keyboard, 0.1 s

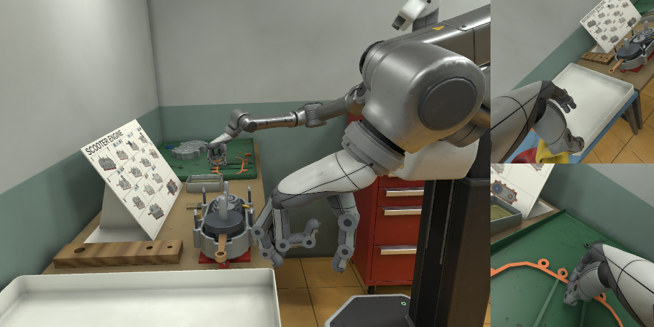R -137 450 1432, 0 99 -12, -100 0 0, 0, tips 18 43 122, 19 58 123, 7 47 71, -11 44 63. L 70 240 375, 0 100 0, 97 0 -26, 58, tips 13 -14 134, 26 -88 135, 7 -88 135, -11 -44 71. Base. Camera 1243, -1 30 96, 100 4 0

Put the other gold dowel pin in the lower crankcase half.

R> a4 s1 middle 0 1 -2 ring 0 1 0
